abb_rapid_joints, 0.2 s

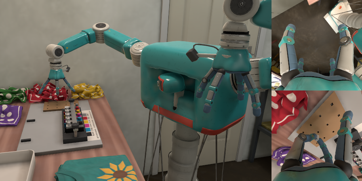R joints 64 106 -77 100 -76 72 119, 365 -573 92, 0 -1 -100, 36 93 -1, 6, tips 0 -9 122, 83 0 119, 0 10 122, -85 0 117. L joints 100 94 -61 124 -57 104 -32, 316 333 302, 1 1 -100, 0 -100 -1, 126, tips 0 73 123, 73 0 123, 0 -73 123, -73 0 123. Torso joints 380. Base. Camera 817 598 488, -62 -73 -30, -77 64 3
T_ROB_R: MoveAbsJ [64.1,106.2,-76.8,100.4,-76.3,71.7,118.7], vmax, fine, tool0;
T_ROB_R: g_MoveTo 5.7;
T_ROB_R: Set_thumb [0.0,-9.2,122.2];
T_ROB_R: Set_index [83.2,0.0,118.6];
T_ROB_R: Set_middle [0.0,9.9,122.2];
T_ROB_R: Set_ring [-84.9,0.0,117.2];
T_ROB_L: MoveAbsJ [100.3,94.5,-61.3,124.3,-56.8,103.8,-32.3], vmax, fine, tool0;
T_ROB_L: g_MoveTo 126.1;
T_ROB_L: Set_thumb [0.0,72.7,123.1];
T_ROB_L: Set_index [72.8,0.0,123.1];
T_ROB_L: Set_middle [0.0,-72.8,123.1];
T_ROB_L: Set_ring [-72.8,0.0,123.1];
Set_torso [380.0];
Set_base [0.0,0.0,0.0];

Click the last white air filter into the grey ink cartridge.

T_ROB_R: MoveAbsJ [69.2,103.8,-77.4,108.2,-78.7,74.1,129.9], vmax, fine, tool0;
T_ROB_R: g_MoveTo 0.0;
T_ROB_R: Set_thumb [0.0,10.9,108.2];
T_ROB_R: Set_index [85.5,0.0,116.8];
T_ROB_R: Set_middle [0.0,-18.2,100.1];
T_ROB_R: Set_ring [-79.5,0.0,119.7];
T_ROB_L: MoveAbsJ [100.3,94.4,-61.3,124.2,-56.8,103.8,-32.3], vmax, fine, tool0;
